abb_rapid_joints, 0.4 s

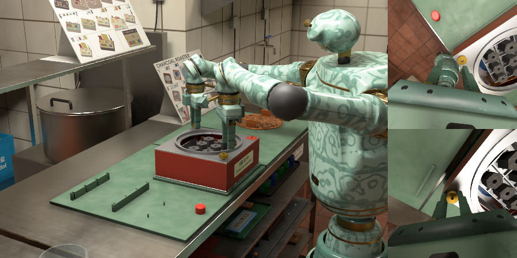R joints 88 51 -66 101 134 -134 -96, 507 -282 988, 1 0 -100, -23 97 -1, 25. L joints 116 21 -93 100 141 -111 119, 458 53 1038, 0 1 -100, 7 -100 -1, 45. Torso joints 276. Base. Camera 761 1456 1567, -13 -94 -32, -99 14 -1
T_ROB_R: MoveAbsJ [88.1,51.1,-66.1,101.2,134.4,-133.8,-96.0], vmax, fine, tool0;
T_ROB_R: g_MoveTo 25.3;
T_ROB_L: MoveAbsJ [116.0,21.1,-92.6,99.9,141.5,-111.4,119.0], vmax, fine, tool0;
T_ROB_L: g_MoveTo 45.5;
Set_torso [275.9];
Set_base [0.0,0.0,0.0];

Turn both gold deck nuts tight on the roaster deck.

T_ROB_R: MoveAbsJ [88.2,51.1,-66.2,101.2,134.6,-133.9,-95.9], vmax, fine, tool0;
T_ROB_R: g_MoveTo 19.8;
T_ROB_L: MoveAbsJ [115.2,16.4,-94.5,95.2,139.1,-107.6,124.6], vmax, fine, tool0;
Set_base [0.0,0.1,0.0];
